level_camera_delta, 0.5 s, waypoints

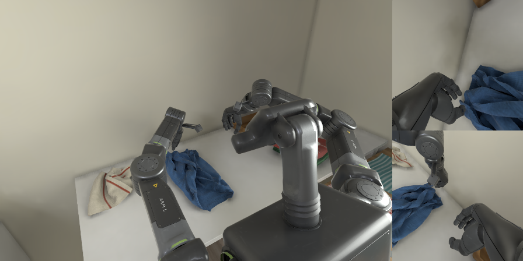R 126 482 803, -3 100 4, -65 -5 76, 28, tips 15 25 124, 21 69 125, 4 68 125, -12 69 122, -27 71 109. L -130 597 863, -29 96 -4, -14 -8 -99, 21, tips 15 -29 124, 21 -65 125, 4 -65 125, -12 -66 122, -28 -67 109. Base. Camera 675, -2 51 86, 100 5 0

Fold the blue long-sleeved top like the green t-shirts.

R500500499500500500501t500500500i500501500m500500500r500500500l500499500 L499496493503494495511t500508500i500493500m500493500r500493500l500493500 B500500500
